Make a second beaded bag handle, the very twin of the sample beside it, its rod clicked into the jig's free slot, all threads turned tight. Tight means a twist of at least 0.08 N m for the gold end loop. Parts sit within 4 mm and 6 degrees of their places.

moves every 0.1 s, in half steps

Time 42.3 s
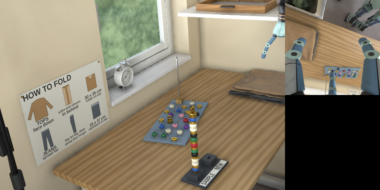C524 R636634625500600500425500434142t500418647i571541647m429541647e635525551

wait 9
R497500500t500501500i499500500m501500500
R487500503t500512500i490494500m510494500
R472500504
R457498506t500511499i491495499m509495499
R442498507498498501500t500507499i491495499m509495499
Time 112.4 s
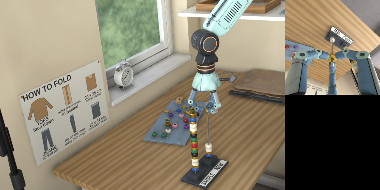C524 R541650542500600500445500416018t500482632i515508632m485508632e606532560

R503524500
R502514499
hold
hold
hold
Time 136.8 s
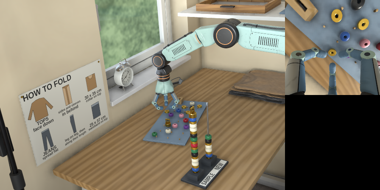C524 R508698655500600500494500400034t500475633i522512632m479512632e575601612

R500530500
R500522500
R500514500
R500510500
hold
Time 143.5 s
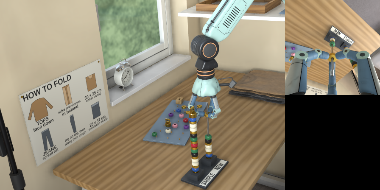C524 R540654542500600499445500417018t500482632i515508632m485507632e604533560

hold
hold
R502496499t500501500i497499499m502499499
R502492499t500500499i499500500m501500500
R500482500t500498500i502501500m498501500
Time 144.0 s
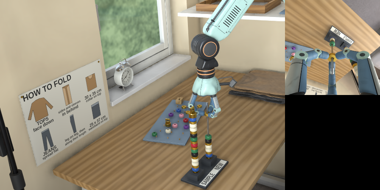C524 R541653542500600499445499417020t500481632i515509632m485507633e604533560

R500468500t500496500i504502500m497502500
R501450502t500493501i506503500m493505500
R500434503t500495500m494505500
R498418514500508500500
R495414532502516499500m499502500
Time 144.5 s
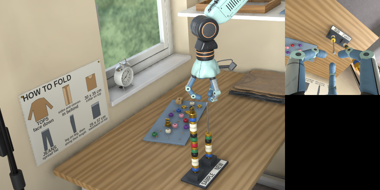C524 R540635544499600500442499419034t500475632i521512633m478512633e612528562

R490438561502520499500i501501500
R485474588500522500500
R482510600500522500500
R483534598502522499500
R483550595502524499500
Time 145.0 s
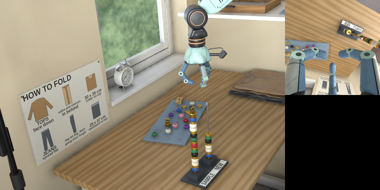C524 R537634569500600500426500433034t500475632i522513633m478513633e614528568

R485558591500522500500
R487562587501522502500
R486564585503522500500
R486568582503522500500
R485572578501522502500
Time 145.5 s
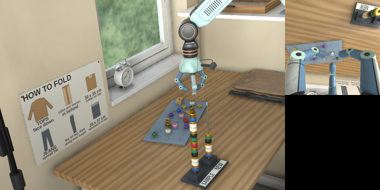C524 R533652592500600500414500450034t500475632i522513633m478513633e602535577

R485574578501524502500
R488576578500524500500
R487578577501522502500
R486578572503522500500
R489582570503522500500
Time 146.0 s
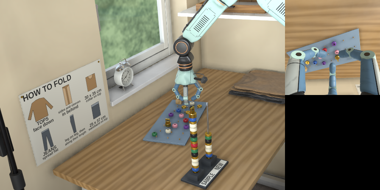C524 R530673613501600499405500469034t500475632i522513633m478513633e590549589

R489582567501522502500
R490574559501518502500
R492564545501514502500
R495552529
R496538518
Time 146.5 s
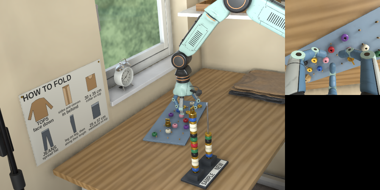C524 R528690626500600500402500481034t500475632i522513633m478513633e583564598

R497520510
R500508503
hold
hold
hold
hold
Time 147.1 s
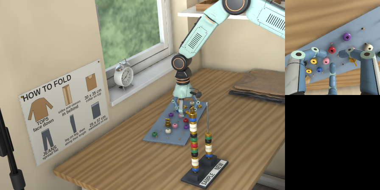C524 R528692626500600500402500481034t500475632i522513633m478513633e582566599

R498518501
R497536502
R498542501
R498538501
R500530500
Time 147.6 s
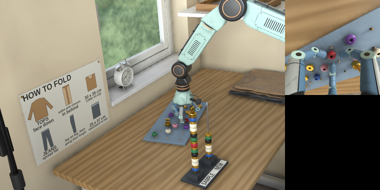C524 R527700627500600500402500481034t500475632i522513633m478513633e579572601

R500522500
R500514500
R500508500
R500504500
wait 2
Rt500505500i496498500m504498500
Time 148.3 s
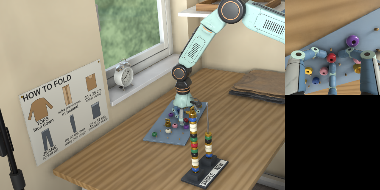C524 R527703627499600500402499481034t500475632i522512632m479513632e578574601

hold
hold
Rt500503500i496498500m504498500
Rt500503500i496498500m504498500
Rm504498500
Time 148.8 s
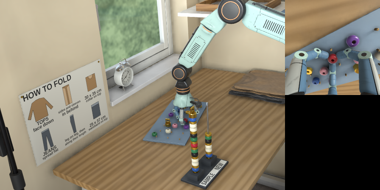C524 R527703627499600500402499481022t500481632i517510632m484510632e578574601

Rt500503500i496498500m504497500
Rt500503500i500500501m501499500
Rt500500499i498499499m502499499
Rt500502498i495497497m504497497
R502500499m505497497
R502492499t500503498i494497497m505497497
R500474497t500503499
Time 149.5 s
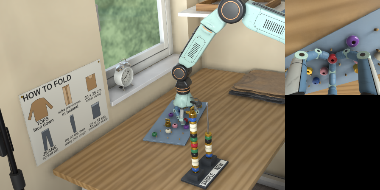C524 R528703627500600500402500481019t500482632i515509632m485508632e578573601

R501454494
R502434483500496500500
R505418468499490498500
R510412454499484498500
R511410443500478500500
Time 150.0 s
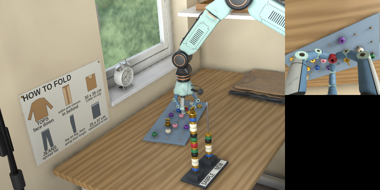C524 R528687622500600500403500477019t500482632i515509632m485508632e584559595

R512412434500474500500
R511414427499474498500
R512420425499474498500
R512422422499474498500
R515426419499474498500
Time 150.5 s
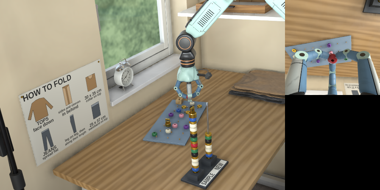C524 R532661600499600500412499452019t500482632i515509632m485508632e596542582

R514430418499474498500
R513434413499474498500
R515436409499474498500
R517440408499474498500
R515444406499474498500
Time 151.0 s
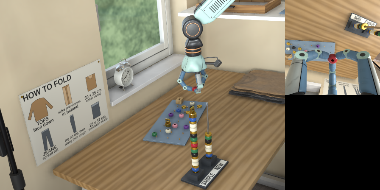C524 R535643576500600500426500432019t500482632i515509632m485508632e608531572

R516452404499476498500
R516456401499476498500
R516464404499476498500i496497498m505499498
R514476410498480501500
R511486427498486501500
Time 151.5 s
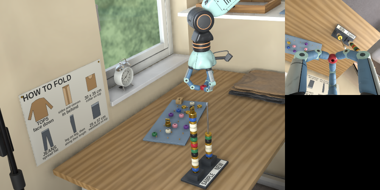C524 R539633553500600501442500419019t500482632i515508632m486508632e615527564

R508494445
R504498466
R502500486
hold
R500500500499500498500
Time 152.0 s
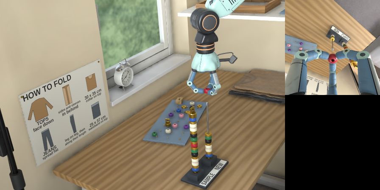C524 R541632542499600500445500416019t500482632i516508632m486509632e615527562

hold
hold
R498526501
R498548501
R498544501
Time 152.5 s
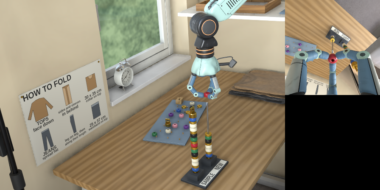C524 R541635542500600500445500416019t500482632i516508632m486509632e612528561

R500526500
R500516500
R500514500
R500516500
R500518500t500503498i495497497m504497498
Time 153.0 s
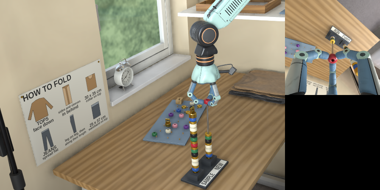C524 R541643542500600500445500416019t500482632i516508632m486509632e610530561

R500522500
R500530500
R500538500
R500540500
R500534500
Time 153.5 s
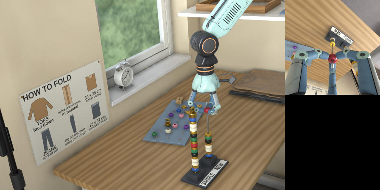C524 R540651542500600500445500416019t500482632i516508632m486508632e605532560

R500526500
R501516502
hold
R500500500
hold
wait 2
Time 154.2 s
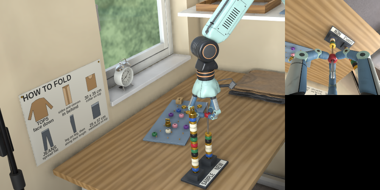C524 R541655542500600500445500416019t500482632i516508632m486508632e603534559

R500496500t500501499i497499498m502499499
R500492497t500500499i499500500m501500500
R500482497t500498500i502501500m498501500
R500470500t500496500i504502500m496502500
R500452500t500494501i506503500m494504500
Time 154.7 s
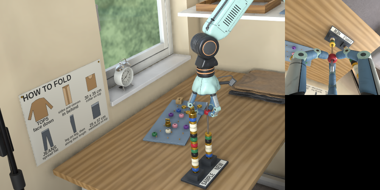C524 R541651542500600500445500416023t500480632i517509632m484509632e605532560

R500436503i505503500m494504500
R500420513
R502414529500502500500m498501500
R503430556i500501500
R505454580
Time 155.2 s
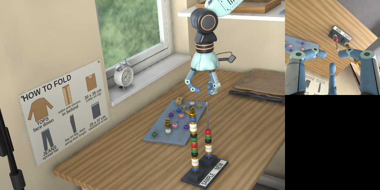C524 R541631549499600500445499417034t500475633i522512632m478513632e616526564

R504482596502502499500
R505506600502504499500
R505522600
R505530597500502500500
R505536597
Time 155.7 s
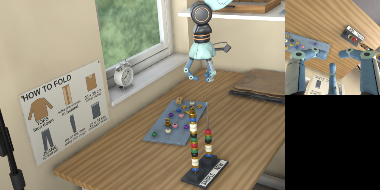C524 R543633576500600499443499418034t500475633i522513632m478512632e618526571

R506540595503502500500
R506546592503502500500
R506550592502504499500
R505550590
R502552590
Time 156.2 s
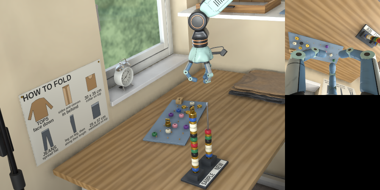C524 R545644599500600499441499419034t500475633i522513632m478512632e611531580

R504554589501502502500
R504556586
R505558588503504500500
R504558586
R503560584
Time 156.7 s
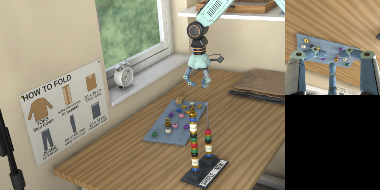C524 R546660625500600499439500421034t500475633i522513632m478512632e603540593

R504560583501502502500
R504562583
R505564580503502500500
R505566580502504499500
R504566576
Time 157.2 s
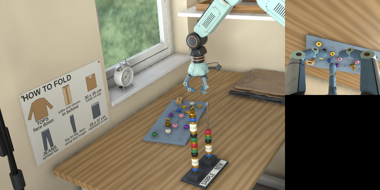C524 R548677648501600499437500422034t500475633i522513632m478512632e596555608

R502562564501502502500
R502554552
R501542537
R500534523
R499520511
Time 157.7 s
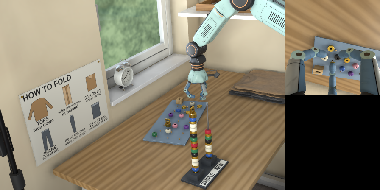C524 R549691661500600499437500423034t500475633i522513632m478512632e593567617

hold
hold
hold
hold
R500518500
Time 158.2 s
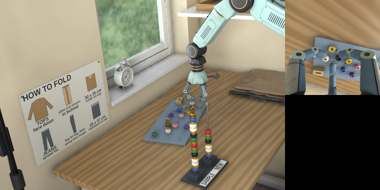C524 R549692661500600500437500423034t500475633i522513632m478512632e593568618

R500538503
R500544503
R498538501
R502530499
R502520499
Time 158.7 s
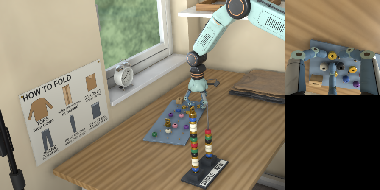C524 R549702662500600500437500423034t500475633i522513632m478512632e591575620

R500514500
R498510501
hold
hold
Rt500505500i496498500m504498500
hold
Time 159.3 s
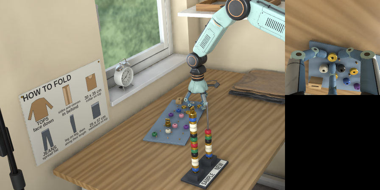C524 R549703662500600500437500423033t500475632i521512632m479512632e590576620

hold
Rt500503500i496498500m504498500
Rt500503501i496498501m504498501
Ri496498501
Rt500503500i496497500m504497500
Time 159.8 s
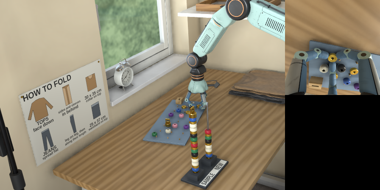C524 R549703662500600500437500423023t500480632i517510632m484510632e590576620

Rt500504500i496497500m504497500
Rt500499500i499499500m500499500
Rt500501499i497498498m503499498
Rt500503497i494497496m506497496
hold
R502502499t500504498
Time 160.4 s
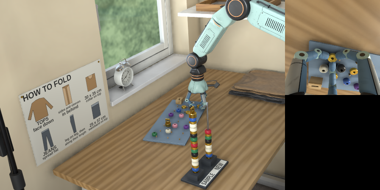C524 R549703662500600500437500423019t500482632i515509632m486508632e590576620

R500496500
R500486500
R501466494
R500448487
R498434468
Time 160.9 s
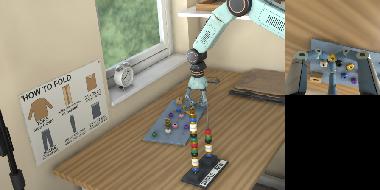C524 R548697660500600500437500423018t500482632i515509632m486508632e592571618

R499426450
R498422436500498500500
R496426427
R497432421499498498500
R495436420499496498500
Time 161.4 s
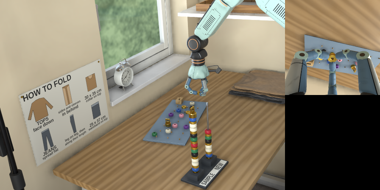C524 R548677643499600501438500422018t500482632i515509632m486508632e596552605

R496438417
R495440412499498498500
R495444412499498498500
R495446412499498498500
R496448411497498500500
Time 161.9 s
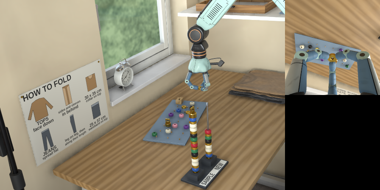C524 R546662622500600501439501420018t500482632i515509632m486508632e603539590

R495450410497496500500
R495450410
R495452410499498498500
R495454407499498498500
R494456405
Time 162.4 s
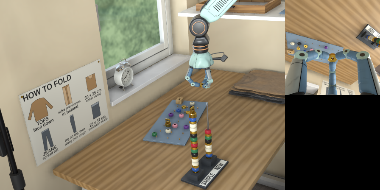C524 R544647594500600501442501419018t500482632i515509632m486508632e611530577

R494458405498496501500
R493460404
R495462403499498498500
R495466403499498498500
R492470402497496500500t500503499i495496497m505498498
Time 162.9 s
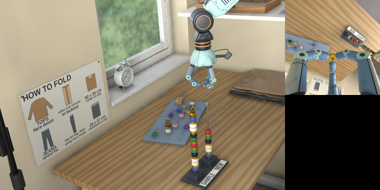C524 R543637571500600501443501418018t500482632i515509632m486508632e616527569

R493472401
R495480410
R495486422
R495492438
R497498457
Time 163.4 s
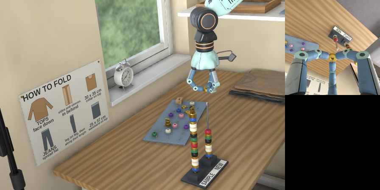C524 R541631545500600500445500417018t500482632i515508632m486508632e615527562

R498500478
R501500494500498500500
hold
hold
R500526500
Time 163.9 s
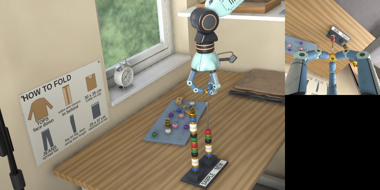C524 R541631542500600500445500416018t500482632i515508632m486508632e615527562

R500548500
R497542500
R499526498
R503518500
R500514500
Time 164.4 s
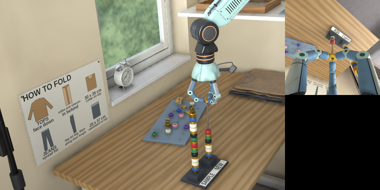C524 R541640542500600500445500416018t500482632i515508632m486508632e611529561

R498514501
R500516500
R500522500
R500528500
R500536500
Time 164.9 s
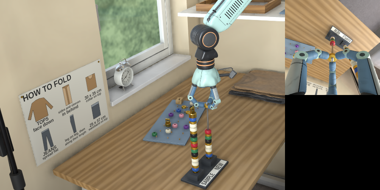C524 R541646542500600500445500416018t500482632i515508632m486508632e608531560

R500538500
R500532500
R500524500
hold
hold
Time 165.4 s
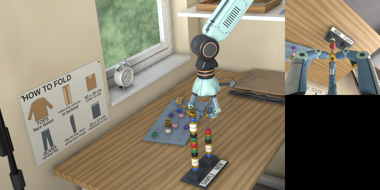C524 R541653542500600500445500416018t500482632i515508632m486508632e604533559

R502500499
hold
R500500500
hold
Rt500502499i497499499m503499499
R500496500t500499500i499500500m501500500
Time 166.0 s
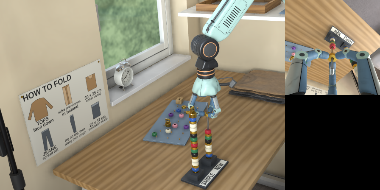C524 R541653542500600500445500416019t500482632i515508632m486508633e604533559

R500488500t500498500i502501500m498501500
R500476500t500496500i504502500m496502500
R501462502t500493500i506504499m493504499
R500444500t500495500m494504500
R497428505500496500500i504502500
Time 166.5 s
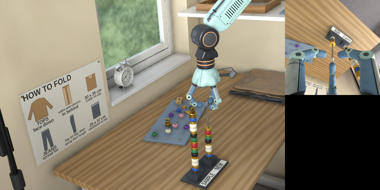C524 R541645542500600500445500416032t500475633i520511632m480511632e609530560

R490414513499486498500
R475424530499478498500
R454452551500474500500
R441486567500472500500
R437520572500472500500
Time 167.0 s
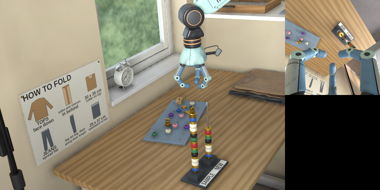C524 R532629553500600499463499407035t500474633i522512632m478513633e610529564

R439544568500474500500
R442556566501472502500
R445562563501472502500
R449566561501474502500
R449570558501474502500
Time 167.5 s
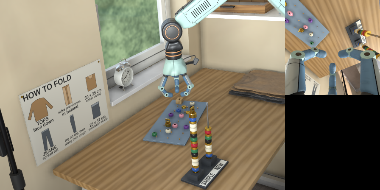C524 R515646573501600499490499400035t500474633i522512632m478513633e594541570

R449574555501472502500
R451576554501472502500
R454578554501472502500
R455578553501474502500
R456580550501474502500
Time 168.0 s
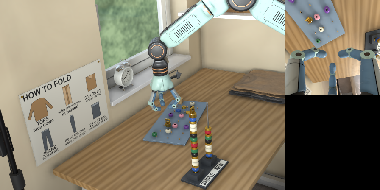C524 R503666588501600500516499401035t500474633i522512632m478513633e579558577

R456582550500472503500
R457584549500472503500
R462580542501476502500
R469572535501482502500
R477558526501488502500
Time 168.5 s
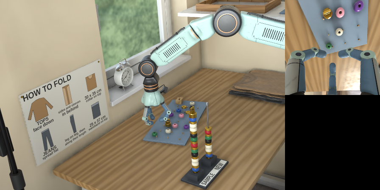C524 R494685599501600499536499407035t500474633i522512632m478513633e568581583

R484546515
R491530507
R497514502
hold
hold
